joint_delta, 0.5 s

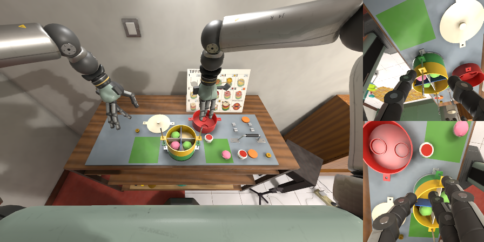R joints 120 19 -119 96 -71 30 -29, 530 -104 272, -7 -1 -100, -97 -22 7, 16, tips 0 -19 153, 23 36 158, 0 15 157, -23 36 158. L joints 124 51 -125 103 -64 37 -61, 510 237 282, -10 -36 -93, 90 -42 6, 45, tips 0 44 145, 23 -92 137, 0 -18 157, -23 -92 137. Torso joints 801. Base. Head 0 52. Camera 131 1 700, 61 0 -79, 0 -100 0

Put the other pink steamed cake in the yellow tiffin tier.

R508560487524485483872505t500495500i500503500m500500500r500503500 L501500500500499501500500t500500500i500500500m500500500r500500501 B500500500 E501500
